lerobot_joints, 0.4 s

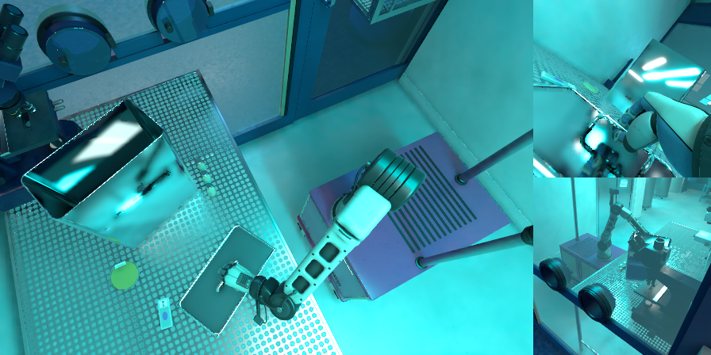R joints -13 11 8 121 -92 65 133, 840 -44 938, 43 -41 -80, 48 -65 59, 0, tips 13 34 102, 17 40 104, 3 41 103, -11 41 102, -24 42 92. Camera 753 67 1887, -17 -34 -92, -90 44 1
{"j1.pos": -13.0, "j2.pos": 11.0, "j3.pos": 8.3, "j4.pos": 120.6, "j5.pos": -91.7, "j6.pos": 64.9, "j7.pos": 133.4, "grip.pos": 0, "thumb_x.pos": 13.0, "thumb_y.pos": 33.8, "thumb_z.pos": 101.9, "index_x.pos": 16.6, "index_y.pos": 40.3, "index_z.pos": 104.1, "middle_x.pos": 3.5, "middle_y.pos": 41.0, "middle_z.pos": 102.7, "ring_x.pos": -10.6, "ring_y.pos": 40.6, "ring_z.pos": 102.0, "little_x.pos": -23.7, "little_y.pos": 42.2, "little_z.pos": 92.2}

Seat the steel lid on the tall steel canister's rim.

{"j1.pos": -13.0, "j2.pos": 10.6, "j3.pos": 8.3, "j4.pos": 120.2, "j5.pos": -91.3, "j6.pos": 64.9, "j7.pos": 132.6, "grip.pos": 0, "thumb_x.pos": 17.9, "thumb_y.pos": 62.3, "thumb_z.pos": 84.2, "index_x.pos": 15.6, "index_y.pos": 22.1, "index_z.pos": 93.8, "middle_x.pos": 4.0, "middle_y.pos": 33.8, "middle_z.pos": 99.8, "ring_x.pos": -10.5, "ring_y.pos": 38.0, "ring_z.pos": 101.9, "little_x.pos": -22.8, "little_y.pos": 38.6, "little_z.pos": 91.2}
